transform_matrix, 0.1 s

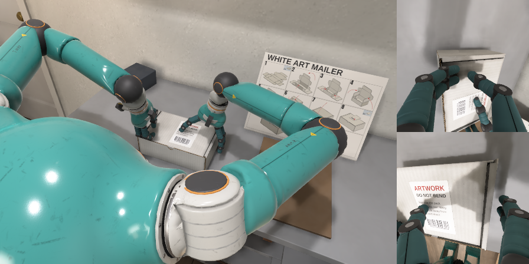R 484 -72 874, 0 25 -97, 5 -97 -25, 126, tips 0 -75 145, 12 74 147, -12 74 147. L 428 91 896, 40 2 -92, 91 3 40, 14, tips 0 17 145, 12 -14 146, -12 -14 146. Base. Camera -157 -288 1503, 70 25 -67, 38 -92 5
right matrix: 0.999 0.046 0.000 0.484 0.045 -0.968 0.246 -0.072 0.011 -0.246 -0.969 0.874; gripper: 0.126; thumb: 0.000 -0.075 0.145; index: 0.012 0.074 0.147; middle: -0.012 0.074 0.147
left matrix: -0.031 0.915 0.402 0.428 1.000 0.027 0.015 0.091 0.003 0.403 -0.915 0.896; gripper: 0.014; thumb: 0.000 0.017 0.145; index: 0.012 -0.014 0.146; middle: -0.012 -0.014 0.146
base: 0.000 0.000 0.000

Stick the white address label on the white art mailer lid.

right matrix: 0.999 0.045 -0.007 0.453 0.045 -0.970 0.240 -0.073 0.004 -0.240 -0.971 0.871; thumb: 0.000 -0.072 0.147
left matrix: -0.033 0.914 0.405 0.429 0.999 0.027 0.019 0.091 0.006 0.405 -0.914 0.893; gripper: 0.019; index: 0.012 -0.019 0.148; middle: -0.012 -0.019 0.147
